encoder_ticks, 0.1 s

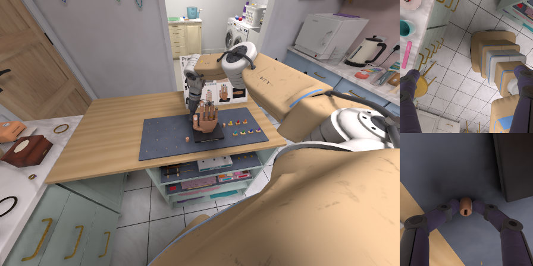R joints 95 27 -127 45 -57 29 -12, 536 -381 29, 10 9 -99, -63 78 0, 14, tips 0 -17 146, 0 14 147. L joints 159 36 -124 113 -84 52 -117, 305 299 336, 0 0 -100, 0 -100 0, 126, tips 0 75 146, 0 -74 147. Torso joints 519. Base. Head -40 48. Camera 81 -51 536, 51 -43 -74, -65 -76 0
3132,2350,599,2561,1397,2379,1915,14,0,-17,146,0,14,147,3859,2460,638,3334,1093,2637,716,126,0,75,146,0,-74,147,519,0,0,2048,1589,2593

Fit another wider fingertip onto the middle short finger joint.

3144,2352,599,2568,1387,2380,1914,0,0,-5,141,0,-3,139,3859,2460,638,3334,1093,2637,716,126,0,75,146,0,-74,147,518,0,0,2048,1590,2593
